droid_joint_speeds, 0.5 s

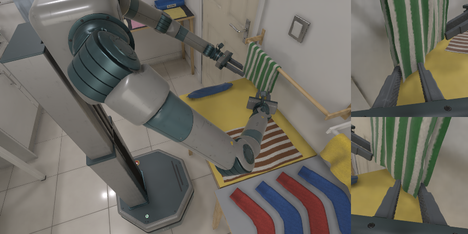R joints 37 20 -67 64 -31 8 73, 737 14 878, 62 72 -31, 76 -65 0, 36. L joints 44 37 -80 52 3 35 51, 740 218 872, 58 -75 -31, -79 -61 0, 36. Torso joints 906. Base. Camera 132 -585 1641, 12 63 -77, 95 -30 -9

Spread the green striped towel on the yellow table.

[0.00, -0.01, 0.00, -0.01, 0.00, 0.00, -0.01, 0.72, 0.00, -0.01, 0.00, -0.01, 0.00, 0.00, 0.00, 0.72, 0.000, 0.000, 0.000, 0.000]
